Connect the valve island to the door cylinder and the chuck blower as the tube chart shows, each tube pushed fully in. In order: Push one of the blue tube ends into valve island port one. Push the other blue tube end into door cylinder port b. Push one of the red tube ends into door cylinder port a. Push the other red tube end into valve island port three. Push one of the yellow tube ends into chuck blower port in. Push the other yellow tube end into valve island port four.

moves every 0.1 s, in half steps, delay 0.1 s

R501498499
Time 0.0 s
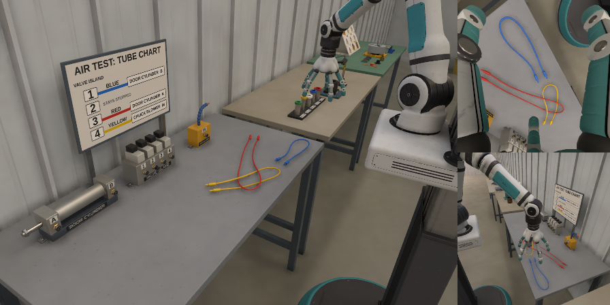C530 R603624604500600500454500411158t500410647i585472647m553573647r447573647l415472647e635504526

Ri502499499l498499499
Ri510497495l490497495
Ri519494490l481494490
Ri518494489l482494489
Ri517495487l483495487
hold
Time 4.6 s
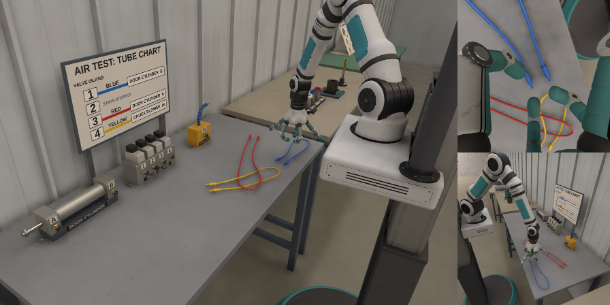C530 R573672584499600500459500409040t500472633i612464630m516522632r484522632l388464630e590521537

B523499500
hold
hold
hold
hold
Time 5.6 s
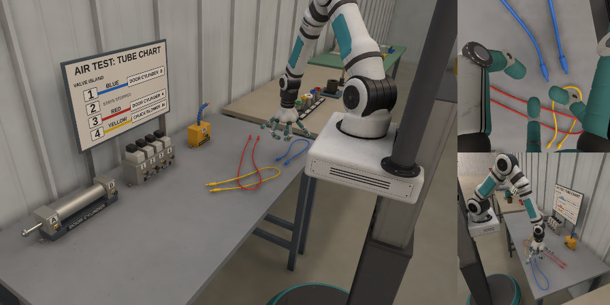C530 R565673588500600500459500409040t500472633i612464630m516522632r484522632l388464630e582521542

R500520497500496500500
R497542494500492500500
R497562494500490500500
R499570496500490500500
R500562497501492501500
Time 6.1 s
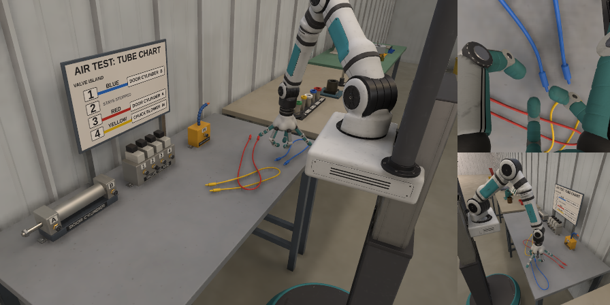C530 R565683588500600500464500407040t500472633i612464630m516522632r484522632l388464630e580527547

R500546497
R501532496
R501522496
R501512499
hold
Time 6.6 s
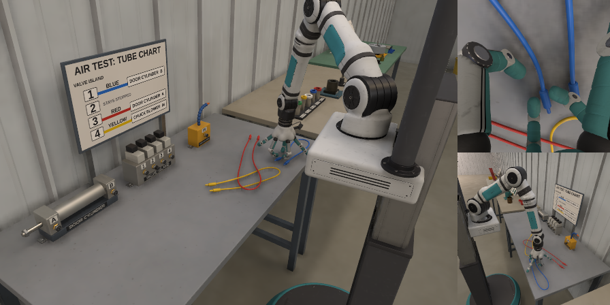C530 R564694587500600500467500406040t500472633i612464630m516522632r484522632l388464630e577536553

R501498499
hold
R501500499
R500512497
R499520496
R497516497
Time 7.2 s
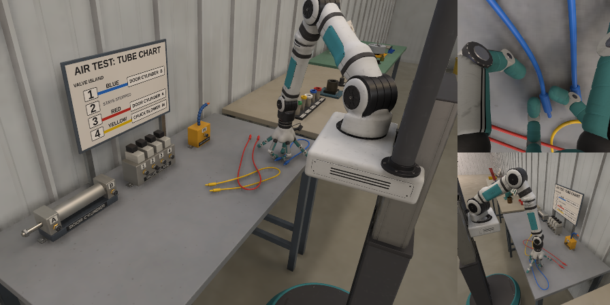C530 R564696587500600500467500406040t500472633i612464630m516522632r484522632l388464630e577537554

hold
hold
R501502496m500501501
R503500497t500502501m499500501r500499501
Rt500505501m497497501r502497501
hold
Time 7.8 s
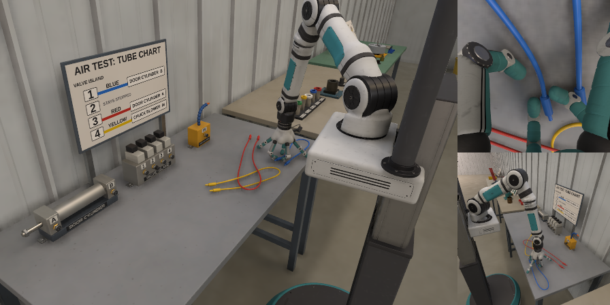C530 R564697587500600500467500406039t500473632i612464630m516522632r484522632l388464630e576538555

Rt500504500m497496500r503496500
Rt500504500m497496500r503496500
Rt500504500m497496500r503496500
Rt500504500m497496500r503496500
R501500499t500504500m497496500r503496500
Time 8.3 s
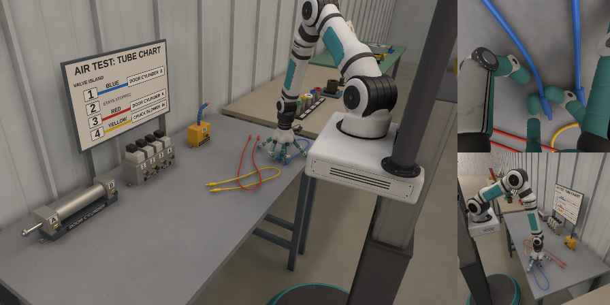C530 R564697587500600500467500406026t500480632i612464630m512517632r487517632l388464630e576538555

Rt500504500m497496500r503496500
Rt500504500m496496500r504496500
Rt500505500m496496500r504496500
Rt500505500m495496499r505496499
Rt500505500m495496499r505496499
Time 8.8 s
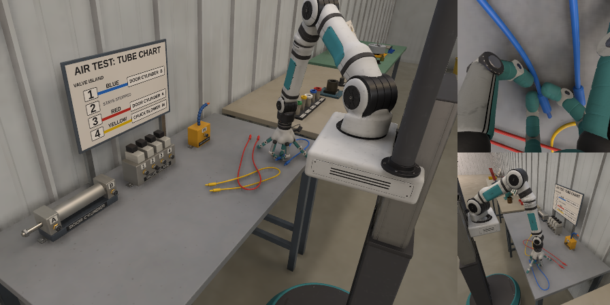C530 R564697587500600500467500406015t500486633i612464630m511512633r489512633l388464630e576538555

Rt500505500m494496499r506496499
Rt500505500m496498499
Rt500506500m497500499r507496499
Rt500506499r507496498
Rt500506499r507496499
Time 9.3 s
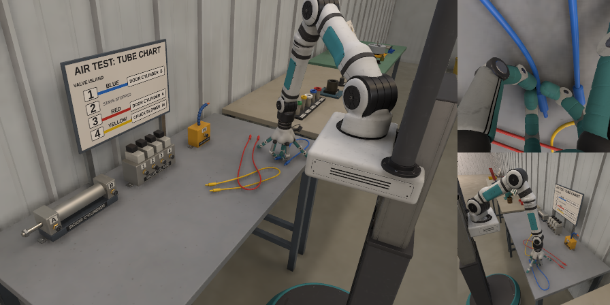C530 R564696587500600500467500406008t500493634i612464630m511511634r490509634l388464630e576538554

Rt500501499r507496501
Rm497499498r507496500
Rm497499498r507495499
hold
Rt500505495m494496496r505498496l500500499
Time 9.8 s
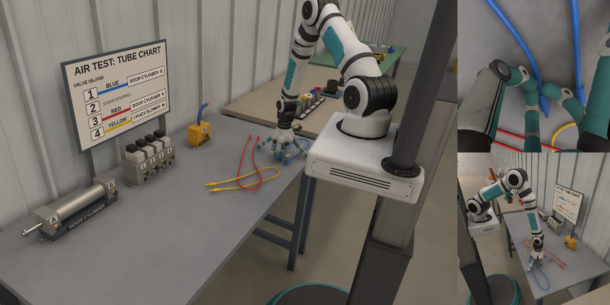C530 R564696587500600500467500406004t500494634i612464630m512512634r494503635l388464630e576538554

Rt500513489i498501502m490491491r509492490l502501502
Rt500519482i495502504m487486485r513487484l504502504
Rt500519481i493502506m486485484r514486483l506502505
Ri493502506l507502505
R501498499i494502505l506502505
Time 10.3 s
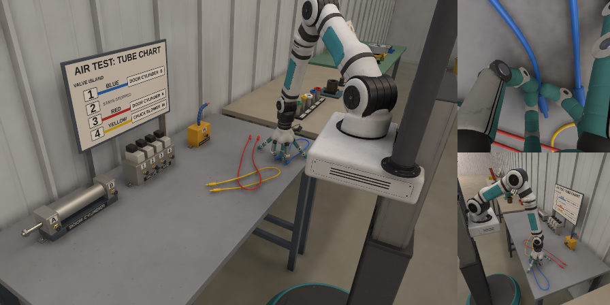C530 R564697587500600500467500406002t500496633i607465634m510511633r493503633l393465634e576538554

R501490499i494502505l506502505
R500478497l506502505
R500464497t500517483i495501503m488487486r514487484
R501454499t500514487i496501502m490489489r512490488l503501502
R503452497t500510491i496501503m492492493r510493492l503501502
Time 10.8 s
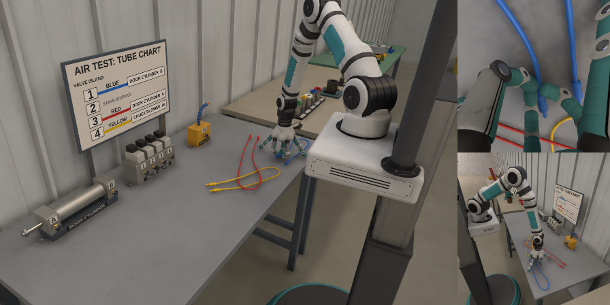C530 R564692587500600500467500406002t500496633i600467640m510511633r493503633l400468640e577535552

R503468497t500509492i494502503m493493493r509494493
R501486499i496502503m493493493
Ri498501501
Ri499500500l499499499
Ri500500499
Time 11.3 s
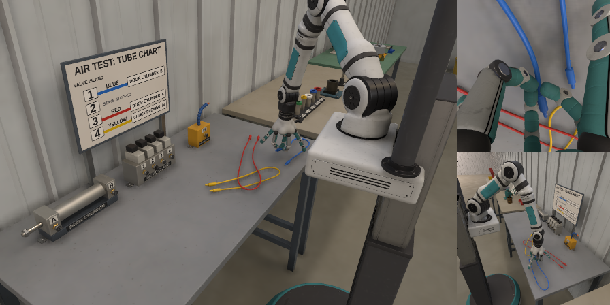C530 R564686587500600500467500406002t500495633i595470643m510511633r493503634l403469642e579530549

R494498489500502500500i499500500
R477494469500508500500i497501501l501501501
R456490448500516500500i496501502l502501501
R435490427500526500500i496501502l501501501
R423490413500532500500t500510491r510493492
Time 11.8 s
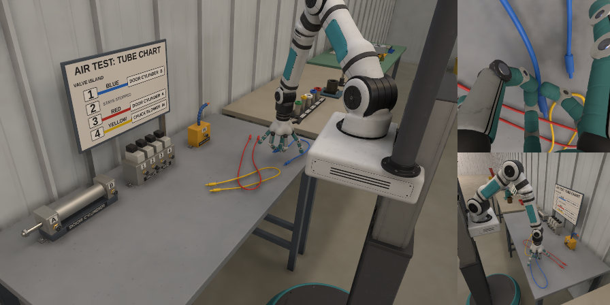C530 R559685581500600500461500408002t500495633i591470644m510511633r493503634l403469642e575528546

R417494407500536500500t500512489m491491491r511491490
R416496409500538500500t500514487m490489489r512490488l498499499
R417496410499540501500t500515485m489488487r513488486
R416496411499542501500t500517483m488487486r514487484
R413496411499544501500t500518481m487486484r515486482
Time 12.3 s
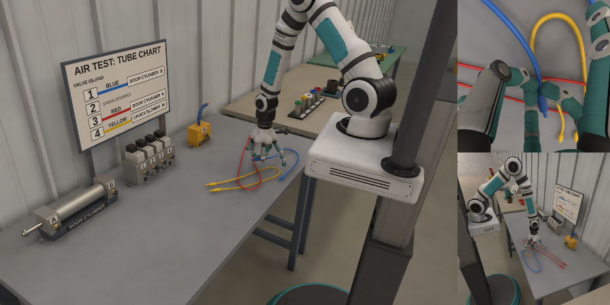C530 R537684557501600501433501426002t500495633i589471645m510511633r493503634l402468641e560524532

R412498413499544501500
R410498417499544501500
R409498418499544501500r515486483
R406498421499544501500
R405498423499542501500
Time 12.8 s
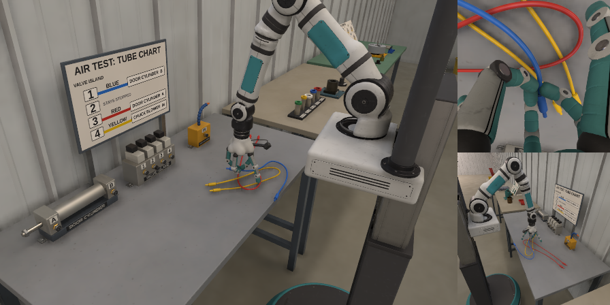C530 R514683534501600501409501458002t500496633i589471645m510511633r493503634l402468641e546525516

R401498427499542501500
R398498433499540501500
R394498440499538501500
R392498450499534501500
R390498467499530501500
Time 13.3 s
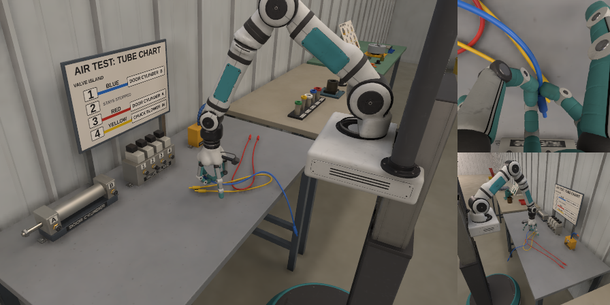C530 R487683514501600501400501495002t500496633i589471645m510511633r493503634l402468641e534531502

R398498486499524501500
R422498505t500517482m488486485
R451498513500504503500t500514486i498501501m490489488r513489487l499500499
R479498510t500511490i496502502m492492492r511492491l501500500
Rt500509492i497501501m493494493r509494493l499500499
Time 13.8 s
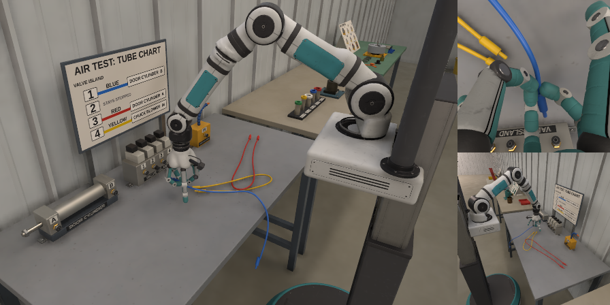C530 R463683510501600500401501512002t500496633i589471645m510511633r493503634l403468642e527542499

Ri499500500l497499498
Ri502499499
Rl495498496
hold
R503498503i501500499
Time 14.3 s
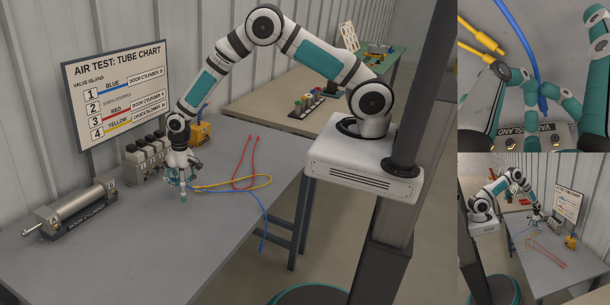C530 R462683511500600500401500512002t500496633i587472646m511511633r493503634l405469643e527542499

hold
hold
hold
Ri501500500
hold
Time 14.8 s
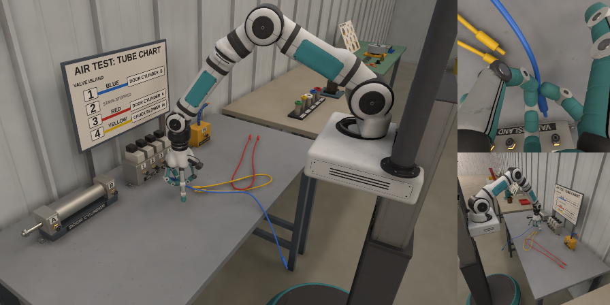C530 R462683511500600500401500512002t500496633i588471645m511511633r493503634l406469644e527542499

hold
hold
hold
hold
hold
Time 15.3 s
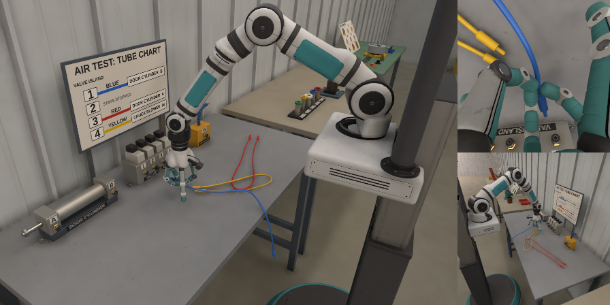C530 R462683511500600500401500512002t500496633i589471645m511511633r493503634l406469644e527542499

hold
hold
hold
hold
hold
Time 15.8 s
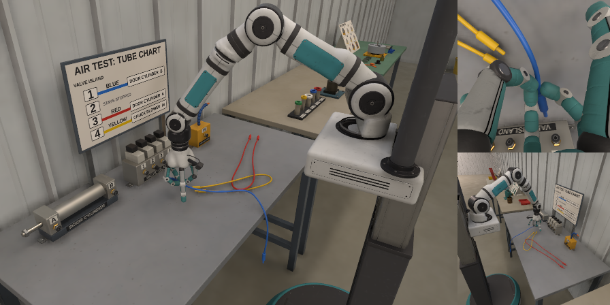C530 R462683511500600500401500512002t500496633i589471645m511511633r493503634l406469644e527542499

hold
hold
hold
hold
hold
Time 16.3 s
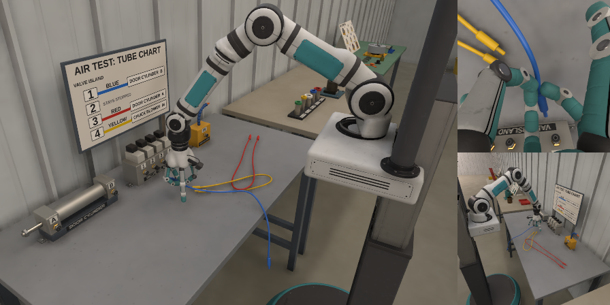C530 R462683511500600500401500512002t500496633i589471645m511511633r493503634l406469644e527542499

hold
hold
hold
hold
hold
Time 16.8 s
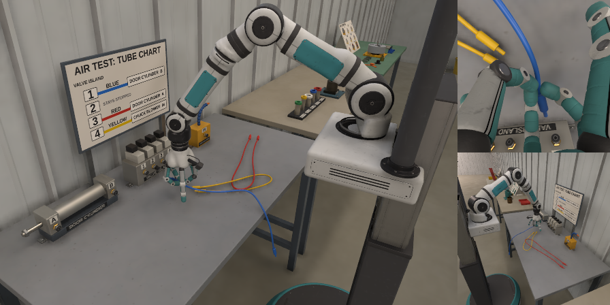C530 R462683511500600500401500512002t500496633i589471645m511511633r493503634l406469644e527542499

hold
hold
hold
hold
hold
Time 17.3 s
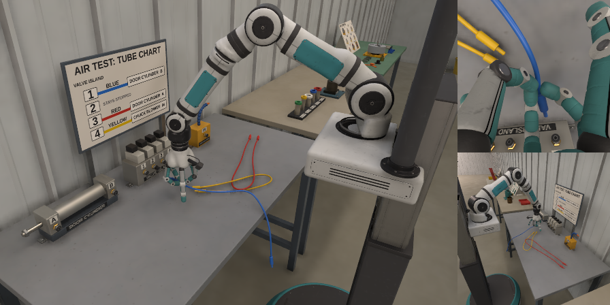C530 R462683511500600500401500512002t500496633i589471645m511511633r493503634l406469644e527542499

hold
hold
hold
R475506514499502504500
R446516526497502509500
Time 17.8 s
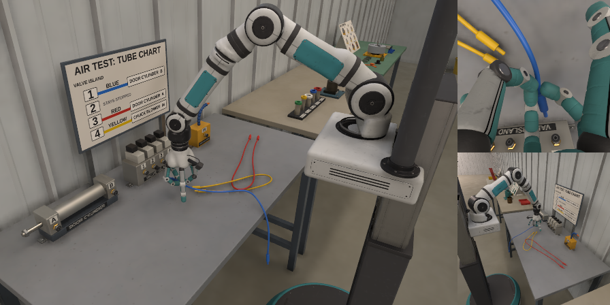C530 R462683511500600500401500512002t500496633i589471645m511511633r493503634l406469644e527542499

R434520533497502511500
R437516533497502511500
R452510526499504510500
R470504519499502507500
R486498509
